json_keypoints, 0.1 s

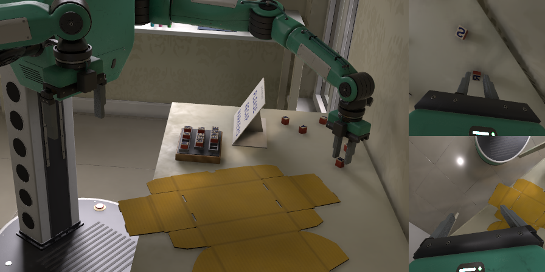R 459 -351 274, 0 0 -100, 0 100 0, 110. L 780 307 31, 0 1 -100, 95 -30 0, 31. Base. Camera 1194 -988 754, -50 73 -47, 81 58 6
{"right": {"points": [459.7, -351.5, 394.2, 459.4, -416.3, 274.1, 459.4, -286.3, 274.3]}, "left": {"points": [780.6, 305.8, 151.5, 804.7, 298.9, 31.4, 756.3, 314.2, 31.6]}, "base": [0.0, 0.0, 0.000]}

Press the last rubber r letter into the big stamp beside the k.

{"right": {"points": [459.6, -351.4, 394.3, 459.3, -416.2, 274.2, 459.3, -286.2, 274.4]}, "left": {"points": [780.5, 305.9, 144.4, 804.6, 298.9, 24.4, 756.2, 314.3, 24.5]}}
